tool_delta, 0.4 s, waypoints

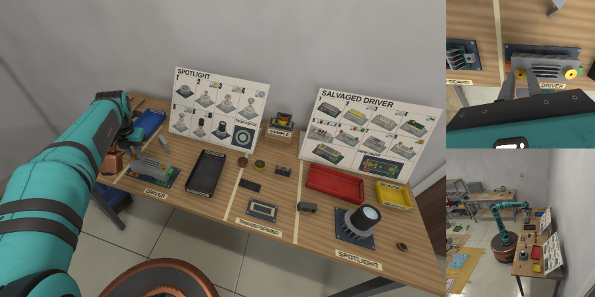R -320 587 515, 0 100 0, 100 0 -4, 25. Base. Camera 674, 2 73 69, 100 -2 0

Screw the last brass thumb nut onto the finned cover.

R499501502500500500476 B500500500
